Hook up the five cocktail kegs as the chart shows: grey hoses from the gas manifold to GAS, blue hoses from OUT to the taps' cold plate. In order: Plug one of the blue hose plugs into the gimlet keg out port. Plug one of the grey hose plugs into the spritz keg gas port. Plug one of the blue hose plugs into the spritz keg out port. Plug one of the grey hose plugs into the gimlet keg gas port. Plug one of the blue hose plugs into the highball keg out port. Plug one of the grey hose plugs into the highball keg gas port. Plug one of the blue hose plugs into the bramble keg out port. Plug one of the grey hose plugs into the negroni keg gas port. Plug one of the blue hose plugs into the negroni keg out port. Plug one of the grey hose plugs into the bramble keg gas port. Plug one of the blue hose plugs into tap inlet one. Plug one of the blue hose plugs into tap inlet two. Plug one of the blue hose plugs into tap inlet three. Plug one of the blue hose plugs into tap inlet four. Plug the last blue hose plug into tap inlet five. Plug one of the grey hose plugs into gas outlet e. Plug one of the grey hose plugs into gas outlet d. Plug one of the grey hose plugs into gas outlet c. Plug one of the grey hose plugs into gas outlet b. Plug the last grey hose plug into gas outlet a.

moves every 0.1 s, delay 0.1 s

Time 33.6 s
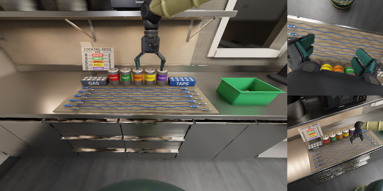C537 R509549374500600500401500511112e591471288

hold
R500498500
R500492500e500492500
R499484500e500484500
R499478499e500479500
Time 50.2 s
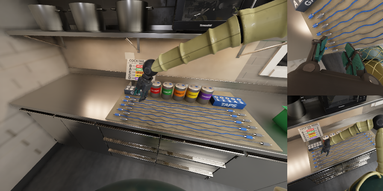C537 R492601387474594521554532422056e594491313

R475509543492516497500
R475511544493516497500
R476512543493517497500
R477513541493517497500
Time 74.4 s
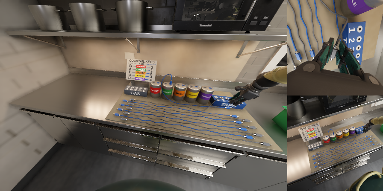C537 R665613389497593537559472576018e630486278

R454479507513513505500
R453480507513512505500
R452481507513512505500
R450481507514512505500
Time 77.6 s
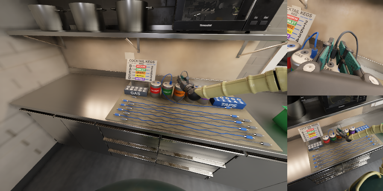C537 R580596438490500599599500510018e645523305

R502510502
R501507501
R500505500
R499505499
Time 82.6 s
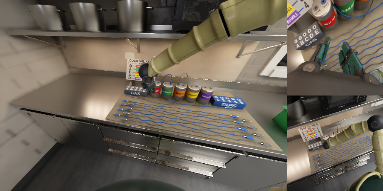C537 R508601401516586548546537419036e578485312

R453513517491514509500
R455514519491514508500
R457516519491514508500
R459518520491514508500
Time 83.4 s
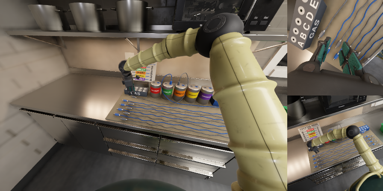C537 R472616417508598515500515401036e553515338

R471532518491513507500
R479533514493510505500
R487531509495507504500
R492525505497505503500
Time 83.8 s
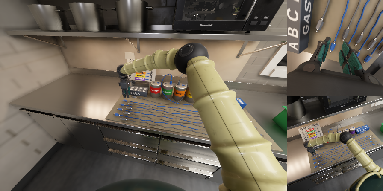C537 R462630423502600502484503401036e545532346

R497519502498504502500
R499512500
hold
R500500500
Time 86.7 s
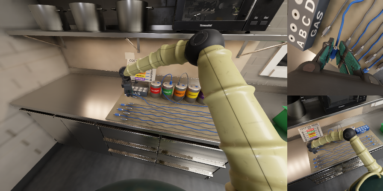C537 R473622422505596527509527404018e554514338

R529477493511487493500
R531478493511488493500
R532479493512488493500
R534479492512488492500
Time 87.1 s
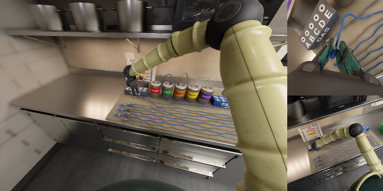C537 R486613419507589545530541414018e562499327

R535479492512488491500e510466469
R537480492511488491500e509468469
R537481491511489491500
R538482491511489491500
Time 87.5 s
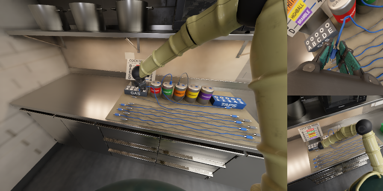C537 R502604416508578562550550429018e567486314

R539482491511489490500
R540483491512489490500
R540483491512489490500e542494483
R539484491511490489500e564508491
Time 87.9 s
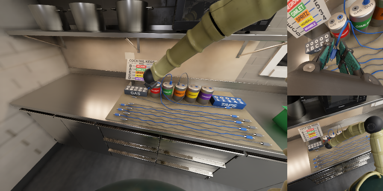C537 R520596412507565576568552449018e578479305

R540485493511490489500e572517494
R539486494512490489500e571521493
R536487494512490489500e559517489
R535488494512490489500e555519487
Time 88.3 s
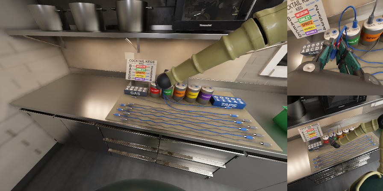C537 R536590409504551586582547468018e606486301

R535489496512491488500e557524486
R537490497512491488500e551523484
R537492499512491489500e543519482
R535492500513491489500e540518482
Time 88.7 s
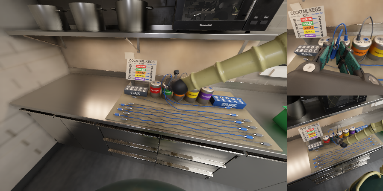C537 R551586408498535594593536488018e627494294

R534494503513491488500e538522484
R534496508513491488500e537525486
R535498513513492489500e537530488
R537500518513492489500e537534490
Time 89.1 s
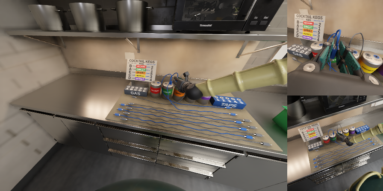C537 R566584411491518598598520506018e643504288

R538504525513492489500e534538495
R537508531512493490500e529541502
R533514534509495493500e521539508
R528516533507497495500e514534511
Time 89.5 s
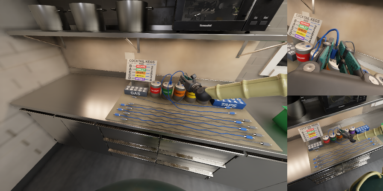C537 R582588423482504598598504518018e655520288

R521515528505498497500e508527512
R516513522e503519511
R511510516501500500500e500512510
R506507512e500510508
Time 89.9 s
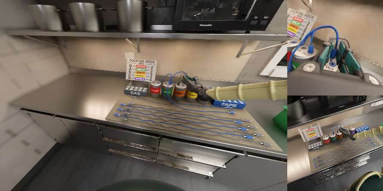C537 R590594433480500598598500520018e657529293

R501503507e499505505
R500502502e499501502
Re499499501
hold
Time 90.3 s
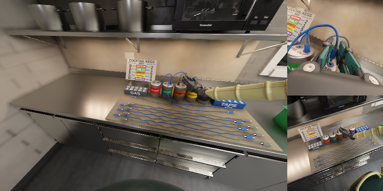C537 R590595435480500598598500520018e657530294

hold
R500505502
R502509503
R502509502
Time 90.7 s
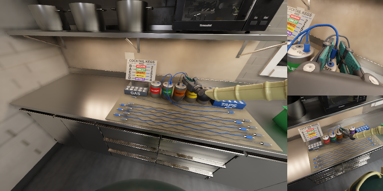C537 R591597436480500598598500520018e657531295

R501507501
R499505500
R499505500
R499506500
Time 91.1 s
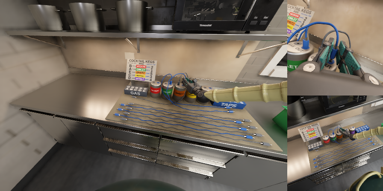C537 R591600436480500598598500520018e657533296

R499507500
R500511500500499500500
R500513501e499505504
R500514501
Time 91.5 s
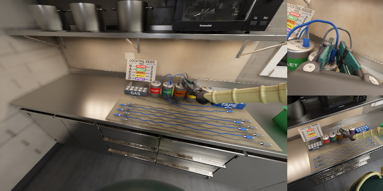C537 R591602436479499598598500521018e658536297

R500514501
R500514501
hold
hold
R500505501
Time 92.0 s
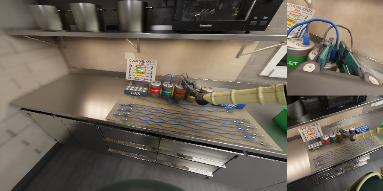C537 R591604437479498598598500521018e658536298

R500501501
R500498501
R500497501
R501497500
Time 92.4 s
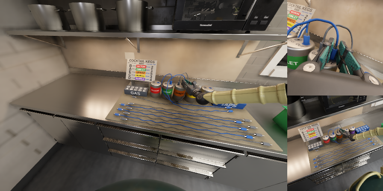C537 R591603436479500598598500521018e657535297

hold
hold
R501497500501501500511
hold
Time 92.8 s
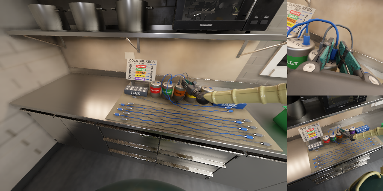C537 R591603436480499598598500520022e657535297

hold
hold
R499498494499500499500
R501493483499500498500
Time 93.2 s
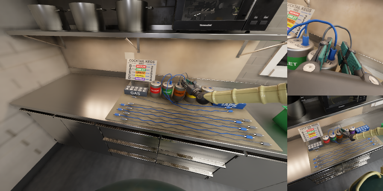C537 R591603435480500598598500520029e658535296

R504485470498501495500e514489471
R506478460495501491500e521489456
R505476457493501487500e521488450
R503478459491502485500e514483453
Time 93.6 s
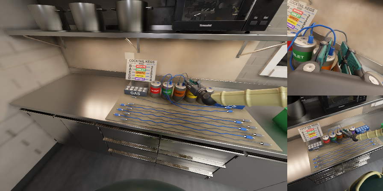C537 R594595420482508598598489519029e665530280

R501483462490502484500e505476460
R499488463490501483500e497469467
R499493464489501483500e491465472
R501498465488502484500e481455477
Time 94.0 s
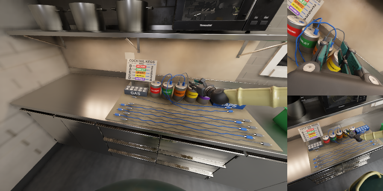C537 R595590404488526596593469520029e666519264

R504503468487502485500e469444483
R508505471487502484500e458437486
R514506473486502485500e451437488
R520507474486501486500e445438489
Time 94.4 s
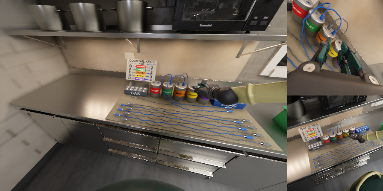C537 R599592391498544590585453525029e652496257

R526507477485501486507e441441492
R531508479484501487500e437446496
R536507482483500488500
R541507484483499489500
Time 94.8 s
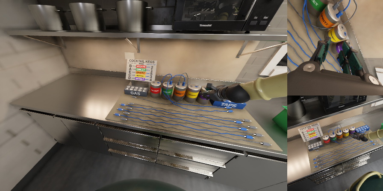C537 R612595381507561579575445536036e629475254

R545508485482499490500
R548509486482498491500
R549509488482496493500
R551510489481495494500
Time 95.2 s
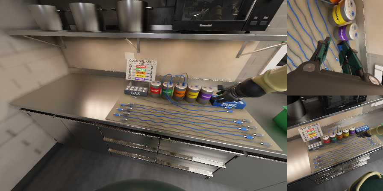C537 R632598375513577562566447553036e607465261

R553512490481494495500
R552513492482492496500
R552515493483491497500e500515536
R551516494484491498500e509519534
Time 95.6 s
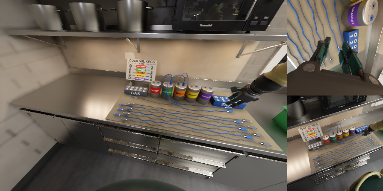C537 R654604372511590542556459573036e601468275

R549519495484490499500e517523533
R547520496484488500500e523526532
R545523497485488501500e527530530
R543527498487487501500e529534528
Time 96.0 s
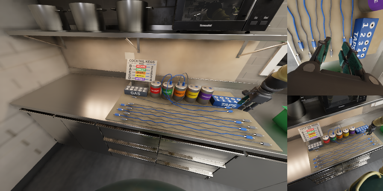C537 R674613370506598521542479588036e611479289

R539531498488487502500e530536527
R534533498489488502500e529537525
R525533498491490501500e524534521
R516531499493493501500e518528517
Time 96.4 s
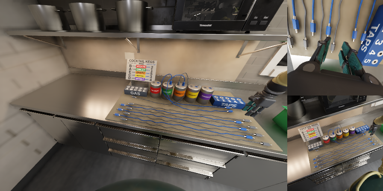C537 R689627369500600505525495597036e622495299

R508524500496495501500
R503518500498497500500
R500511499499498499500
R498504501
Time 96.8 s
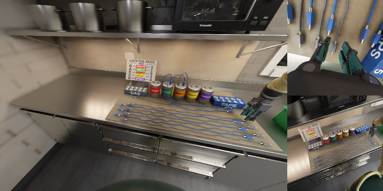C537 R692636370499600500520500598036e626502304

R498500501500500500500
hold
hold
R499506500500500500493
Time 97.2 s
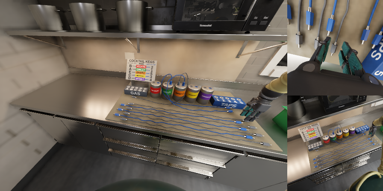C537 R691636370499600500520500598036e626502304

R499513500
R500516500
R500514500
R499510500
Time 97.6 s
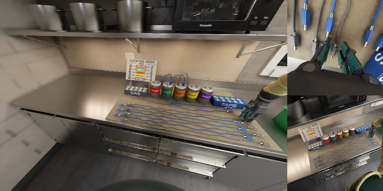C537 R692642370499600499520501598029e628505306

R499506500
R499503500
hold
hold
R499500499500500500471
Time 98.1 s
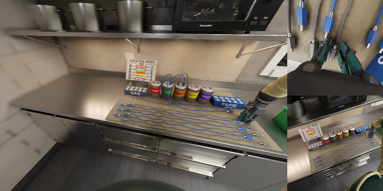C537 R692644370500600500520500598029e628506307

hold
hold
hold
R500500499
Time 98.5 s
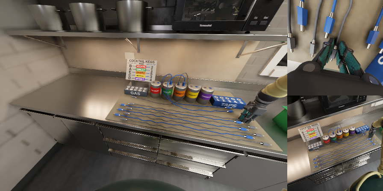C537 R692644370500600500520500598018e628506307

hold
hold
R498488500503503500500
R494475502506506501500
R486465504509508501500
